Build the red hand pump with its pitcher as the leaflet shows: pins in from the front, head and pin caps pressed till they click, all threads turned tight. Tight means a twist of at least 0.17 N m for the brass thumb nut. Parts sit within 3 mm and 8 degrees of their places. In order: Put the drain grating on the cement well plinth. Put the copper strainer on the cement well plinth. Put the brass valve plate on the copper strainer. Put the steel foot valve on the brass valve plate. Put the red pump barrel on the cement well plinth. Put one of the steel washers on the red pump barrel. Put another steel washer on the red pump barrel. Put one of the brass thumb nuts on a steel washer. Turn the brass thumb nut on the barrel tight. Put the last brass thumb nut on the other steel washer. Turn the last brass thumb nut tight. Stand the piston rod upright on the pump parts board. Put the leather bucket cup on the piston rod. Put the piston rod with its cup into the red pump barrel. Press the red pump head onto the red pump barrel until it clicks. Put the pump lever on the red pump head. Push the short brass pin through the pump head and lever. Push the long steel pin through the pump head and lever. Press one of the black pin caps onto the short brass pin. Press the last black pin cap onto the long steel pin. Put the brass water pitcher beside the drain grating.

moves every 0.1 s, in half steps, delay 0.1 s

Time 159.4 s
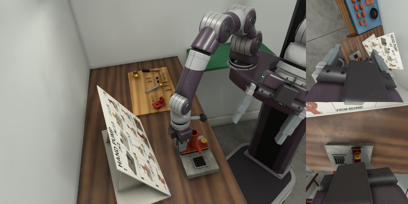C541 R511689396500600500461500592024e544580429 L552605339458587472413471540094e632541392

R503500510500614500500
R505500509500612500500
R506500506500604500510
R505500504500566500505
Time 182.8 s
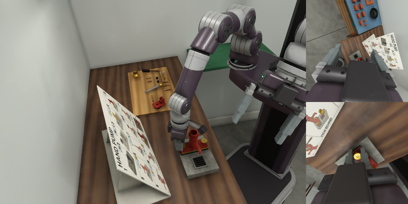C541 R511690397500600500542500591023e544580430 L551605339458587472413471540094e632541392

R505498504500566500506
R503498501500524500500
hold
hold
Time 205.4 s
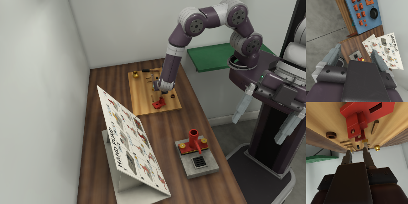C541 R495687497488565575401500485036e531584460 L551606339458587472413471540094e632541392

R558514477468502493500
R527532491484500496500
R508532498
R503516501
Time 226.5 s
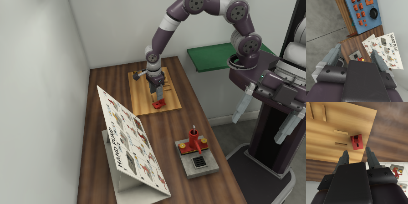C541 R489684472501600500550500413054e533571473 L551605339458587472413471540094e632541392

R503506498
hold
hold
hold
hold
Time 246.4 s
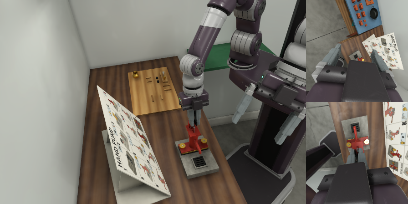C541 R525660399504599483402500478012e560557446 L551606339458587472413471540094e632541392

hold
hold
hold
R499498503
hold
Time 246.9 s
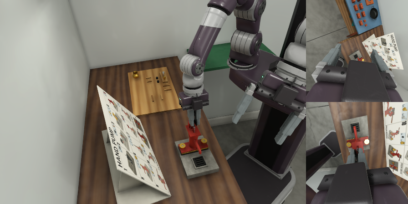C541 R525660400504598483402500478012e560557446 L551606339458587472413471540094e632541392

hold
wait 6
R500502500
R500508500502500499500
R501514502
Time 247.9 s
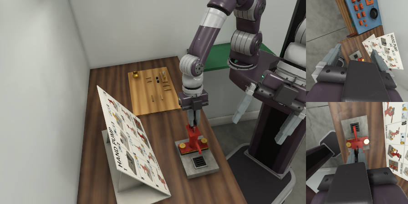C541 R524660400504598483402500478012e559557446 L552605339458587472413471540094e632541392

R503516501
R503516501
R501514502
R501508502
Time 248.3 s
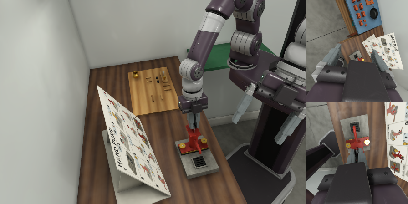C541 R525664400504599484402501478012e558559444 L551605339458587472413471540094e632541392

R501502502
hold
hold
R501498502500500500510
R501498502500500500508
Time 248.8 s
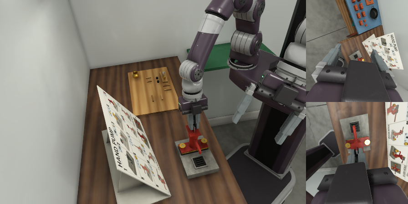C541 R524665400504599484402501478012e557560444 L551605339458587472413471540094e632541392

R501496502
R503486501
R503474501
R503464501
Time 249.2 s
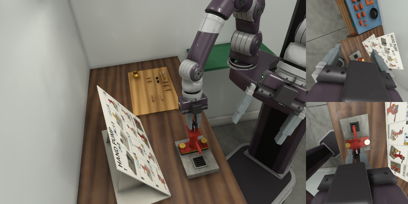C541 R524664400504599484402501478020e558559444 L551606339458587472413471540094e632541392

R500460504501504502500
R490466527503518505500
R482480552506534506500
R475494578507548508500
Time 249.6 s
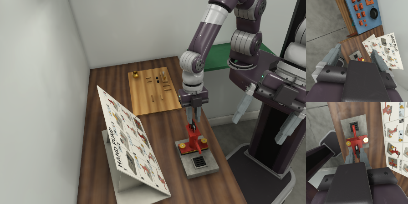C541 R524658400503599484402500481020e561555448 L551606339458587472413471540094e632541392

R469508593504558511500
R470516602501564513500
R473522607495564515504
R475524610491562517500
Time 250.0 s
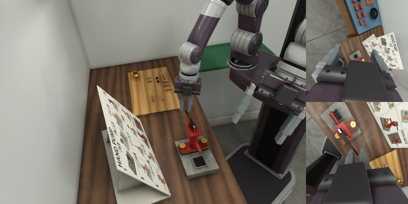C541 R517658420489599488403492524020e564552456 L551605339458587473413471540094e632541392

R475526615487562517500
R477526617486562520500
R478524618487560522500
R479520617487560522500e486502534 Le501500502
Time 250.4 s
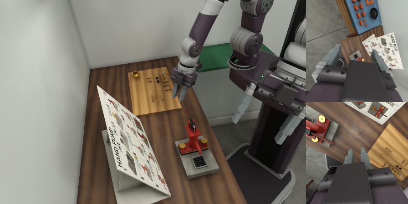C541 R512664443472595488425486565024e565552466 L551605339458587473413471540094e632541392

R479518620487562522500e471500534
R477518626489562521500e463508536 Le500496500
R481520623489562521500
R486524620491562520500
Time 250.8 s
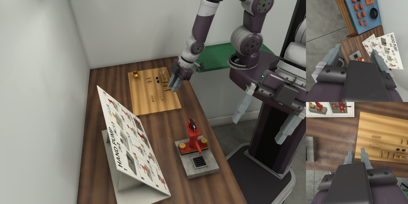C541 R507668467454589494463486592024e560552473 L552605339458587473413471540094e632540392

R487522619493564520500
R485522619495566519500
R485522616499566517500
R486520613500564516500
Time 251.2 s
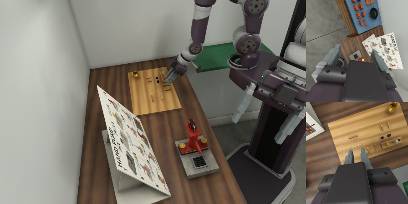C541 R503673492444582512509492599024e553559482 L551605339458586472413471540094e632540392

R488516608503564517500
R491516601505566516500
R494516592504566514500
R499522575503558512500
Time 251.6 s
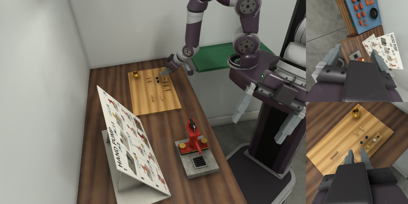C541 R501677512445576534548495588024e546566488 L551605339458587472413471540094e632540392

R502530557503546512500
R505538532502526508500
R504538511
R503524501
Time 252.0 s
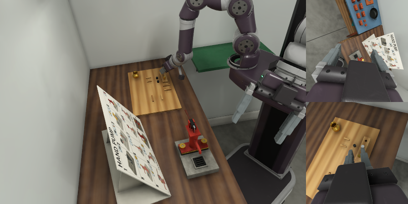C541 R500684527455571554578500563024e538575491 L551605339458587472413471540094e632540392

hold
hold
R504498500
hold
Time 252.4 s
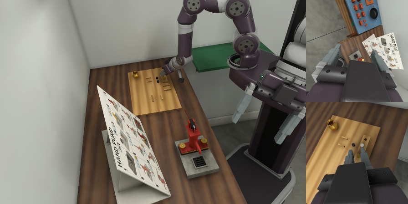C541 R500687527456571555578500563024e536578491 L551605339458587472413471540094e632540392

hold
hold
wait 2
R502506499
R502512499
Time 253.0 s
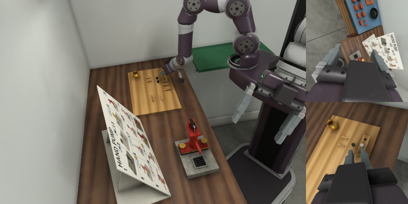C541 R500687527456571555578500563024e536578491 L551605339458587472413471540094e632540392

R502520499
R502522499
R502514499
R503504501
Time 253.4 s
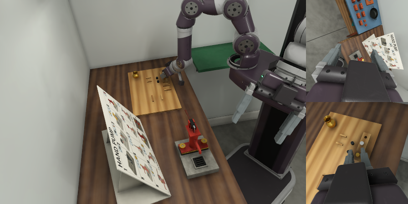C541 R500692527456571555578500563024e534582492 L551605339458587472413471540094e632540392

hold
hold
R502498499
R502498499500500500476
hold
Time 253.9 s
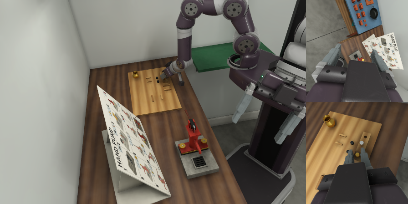C541 R500692527456571555578500563024e534583492 L551605339458587472413471540094e632540392

hold
hold
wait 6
R502484499
R503472498
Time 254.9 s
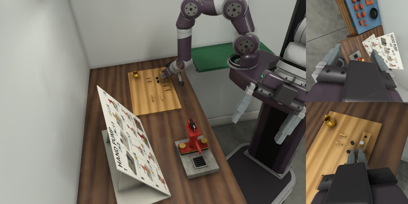C541 R500692527456571555578500563012e534583492 L551605339458587472413471540094e632540392

R504462500
R504458495498502501500
R510462466491510508500
R518470433484520516500
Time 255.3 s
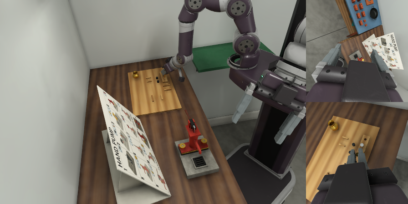C541 R500684526456571554579502562012e538576491 L551605339458587472413471540094e632540392

R529480401474530523500
R538488380467536527500
R544490371465538528500
R544490371464536529500
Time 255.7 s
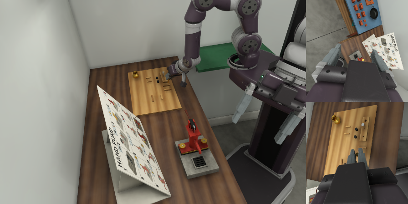C541 R507680504455574551588527539012e542570476 L551605339458587472413471540094e632540392

R542490372463532527500
R540488371463530527500
R540486371461530528500
R541486373459532529500
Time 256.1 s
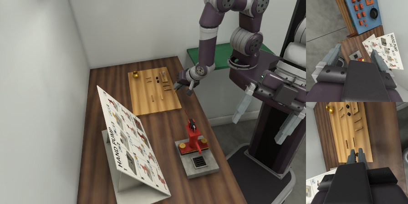C541 R514678480451576544586549512012e552566458 L551605339458587472413471540094e632540392

R543486374457532530500
R548486373457532530500
R549484375456532528500
R550482377458530527500
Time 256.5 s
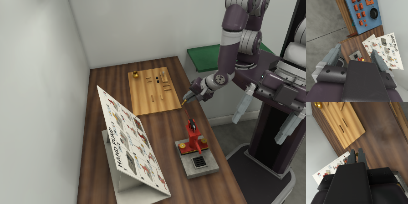C541 R523675453443575534571566476012e567564445 L551605339458587472413471540094e632540392

R550480377459530529500
R550478377457530530500
R551478379456532531500
R550478384456532531500
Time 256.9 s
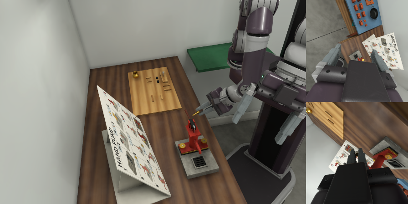C541 R535670423432569525543565438012e579566436 L552606338458587472413471540094e632540392

R538480400461528528500
R520482420467520522500
R487490452479512512500
R466496478491504505500
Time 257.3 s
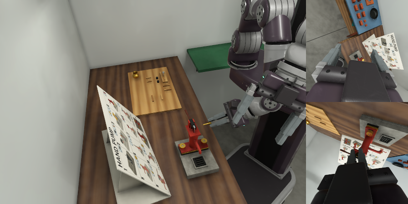C541 R541666403424562521519552417012e587571428 L552606338458587472413471540094e632540392

R471498494
hold
hold
hold
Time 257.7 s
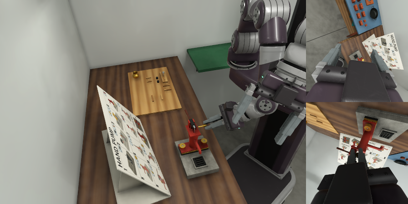C541 R536666402424561521518551416012e585572426 L551606338458587472413471540094e632540392

hold
R499500503
hold
hold
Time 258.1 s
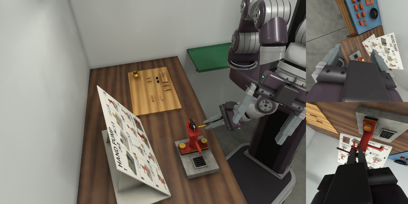C541 R536666402423561521518551416012e585572426 L552606338458587473413471540094e632540392

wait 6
R493498504
R488498503499500503500
R489498502
R494498501
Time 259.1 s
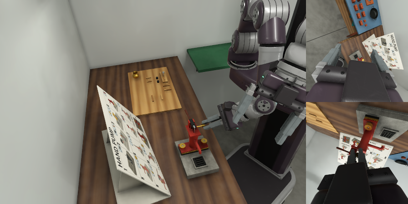C541 R535666402423561520518551416012e584572426 L552606338458587473413471540094e632540392

R491498501
R487498498
R485498498
R483498499
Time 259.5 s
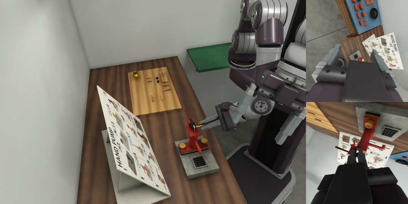C541 R533666401423560521517551416012e583573426 L552606338458587472413471540094e632540392

R484498500
R486498499
hold
hold
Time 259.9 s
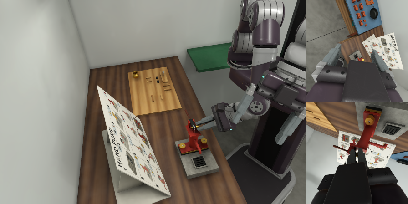C541 R529666401423560520517551416012e581573426 L552606338458587472413471540094e632540392

hold
R501498502500500500510
R501500502500500500509
hold
hold
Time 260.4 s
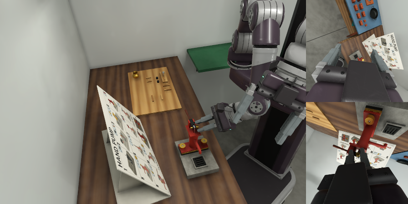C541 R529666401423560520517551416021e581573426 L552605338458587472413471540094e632540392

R504498502
R523498507
R540498516502498499500
R529498534512488497500
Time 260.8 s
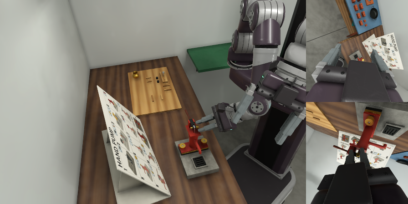C541 R530666401423560520517551416021e582573426 L551606338458587473413471540094e632540392

R505498555524476497500
R480498575536466495500
R464498587543460490500
R458498593546458487500
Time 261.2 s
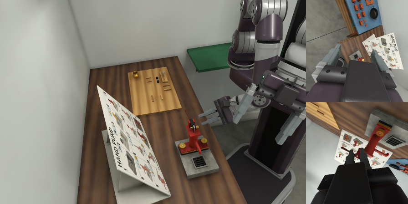C541 R533666409421559518528560425021e583569431 L552605338458587473413471540094e632540392

R458498597545458482504
R456500601544458481500
R451500601544458481500
R448502601543458482500e444474550 Le500502500
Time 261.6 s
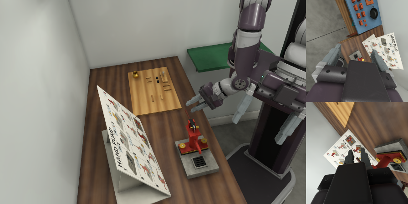C541 R522666432424564513557575467025e575563443 L552606338458587473413471540094e632540392

R447502599539458484500e439476550 Le500504500
R450502595536460486500
R453502593535460488500e456492566
R458504593533458492500e453494565 Le500498500
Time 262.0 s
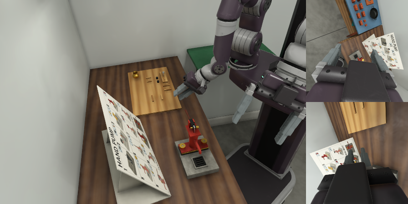C541 R511667452430571509571570509025e564559456 L551606338458587473413471540094e632541392

R463506594531458493500
R470508597531460493500
R476508603532460495500
R480510610532458499500
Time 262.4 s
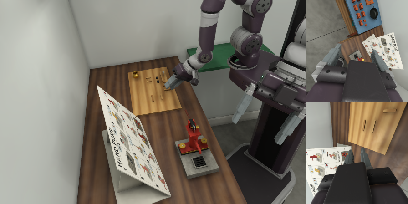C541 R503669472433574504567558546025e556558471 L551606339458587473413471540094e632541392

R485512616532456502500
R487514622534454506500
R488514624536450509500
R487512619538450510500
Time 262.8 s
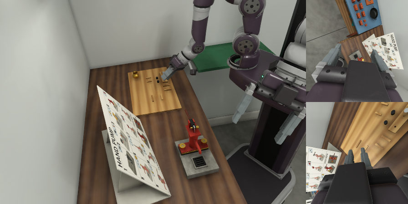C541 R500672492432574499549547574025e553562491 L551605339458587473413471540094e632541392

R489510614538450510500
R493510609540452509500
R498512606541454506500
R504520593537460503500
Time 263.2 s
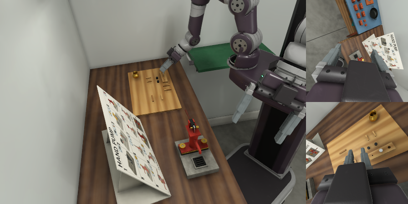C541 R497675519429570490509522597025e553569510 L551605339458587472413471540094e632541392

R505530574532470502500
R504538542520484502500
R502538515
R501522502
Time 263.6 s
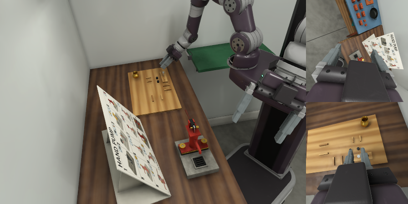C541 R498680534430570488485502599025e554576521 L551605339458586472413471540094e632541392

hold
hold
R502498499
hold
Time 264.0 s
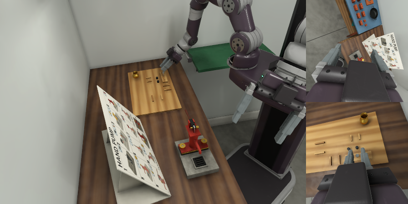C541 R498685535430570489485500599025e553579522 L551605339458587472413471540094e632541392

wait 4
R501498497
hold
hold
hold
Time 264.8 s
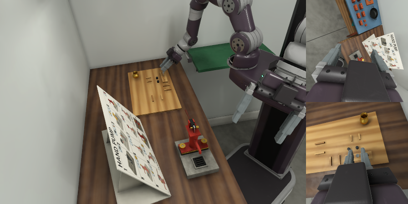C541 R498685535430570489485500599025e553579522 L551605339458587472413471540094e632541392

hold
R503504498
R502512496500498500500
R502520496
R503524498
R502514499
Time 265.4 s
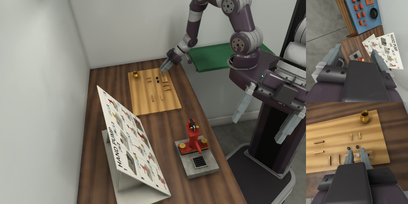C541 R498688534430571489484500599025e552581523 L551605339458587472413471540094e632541392

R502504499
hold
hold
R502498499500500500475
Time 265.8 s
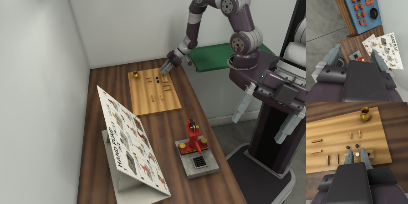C541 R498690534430571489484500599025e552583524 L551605339458587472413471540094e632541392

hold
hold
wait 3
R502486499
R502472499
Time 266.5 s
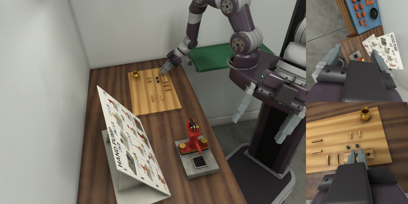C541 R498690534430571489484500599011e552583524 L551605339458587472413471540094e632541392

R502462499
R503460493502498499500
R508470474513490502500
R516484453524480504500
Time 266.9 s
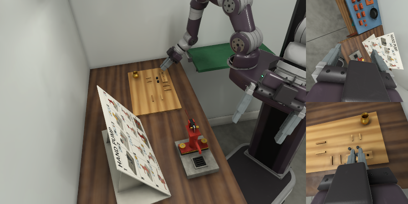C541 R498684534430571489485500599011e554577521 L551605339458587472413471540094e632541392

R525502433534472506500
R531514423540468501500
R538522419545464494500
R545524419546462487500
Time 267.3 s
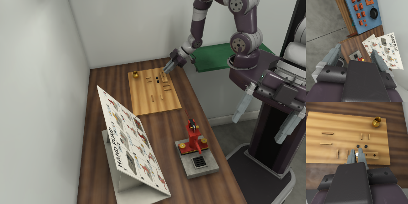C541 R502682523430571492470480593011e555575512 L551605339458587472413471540094e632541392

R549522422544460481500
R552520423540458474500
R551516418536458467500e499478428 Le500502500
R550510412530458464500e482470431 Le501502502
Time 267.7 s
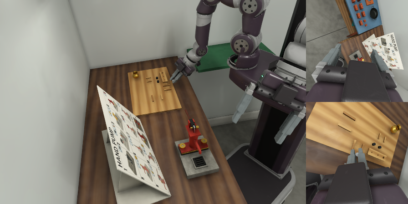C541 R511688507439579499443457570011e557573497 L551605339458587472413471540094e632541392

R547508404522456459500e471470431 Le502502499
R545508396515454456500e477476427
R543510388508454455500e480486423
R542510379504454456500
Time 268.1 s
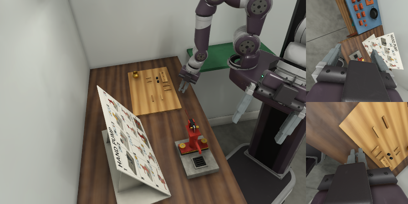C541 R522690488464593502414466538011e554567482 L551605339458586472413471540094e632541392

R545508380504454456500
R548504385507454456500
R552498392514450461500
R550490407517448466500
